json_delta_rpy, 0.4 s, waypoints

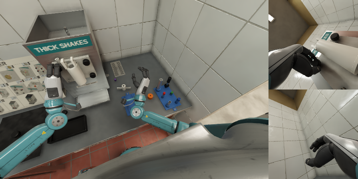R 510 -179 935, 100 0 0, 0 -77 64, 35, tips 15 22 125, 24 72 126, 7 72 125. L 569 189 1026, 100 0 0, 0 29 -96, 20, tips 19 -28 124, 24 -67 126, 5 -59 124. Base. Camera 138 -24 1344, 53 -20 -82, -35 -94 0

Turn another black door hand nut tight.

{"right": {"position": {"x": 0.9, "y": -1.3, "z": -0.2}, "rotation": {"roll": 0.1, "pitch": 0.0, "yaw": 0.0}, "thumb": {"thumb_x": -0.2, "thumb_y": 0.0, "thumb_z": 0.0}, "index": {"index_x": 0.0, "index_y": -0.1, "index_z": 0.0}, "middle": {"middle_x": -0.1, "middle_y": 0.3, "middle_z": 0.1}}, "left": {"position": {"x": -0.3, "y": -4.2, "z": -1.4}, "rotation": {"roll": -0.2, "pitch": 0.4, "yaw": -0.3}, "grip": 0.33, "thumb": {"thumb_x": -0.7, "thumb_y": 6.5, "thumb_z": 0.1}, "index": {"index_x": 0.2, "index_y": -6.9, "index_z": 0.1}, "middle": {"middle_x": 0.7, "middle_y": -10.3, "middle_z": 0.1}}, "base": {"forward": -0.2, "left": -0.5, "turn_left": 0.0}}
